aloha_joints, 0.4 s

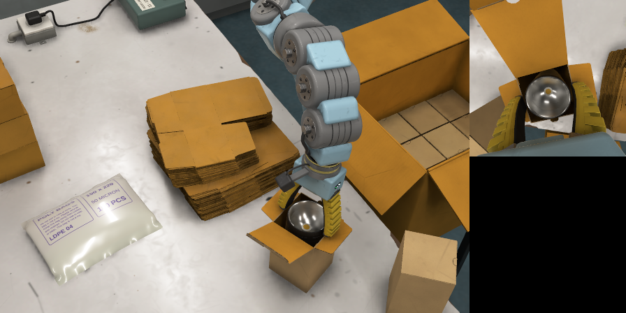R joints -55 1 31 28 56 -33 61, 478 263 165, 16 3 -99, 20 -98 0, 79. Torso joints 466. Base. Camera 1044 735 1139, -43 -52 -74, -77 63 0
[-0.965, 0.025, 0.534, 0.484, 0.974, -0.579, 1.064, 0.86, 0.466, 0.000, 0.000, 0.000]

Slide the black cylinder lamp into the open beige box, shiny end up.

[-0.968, 0.022, 0.533, 0.484, 0.971, -0.577, 1.067, 0.98, 0.465, 0.000, 0.000, 0.000]
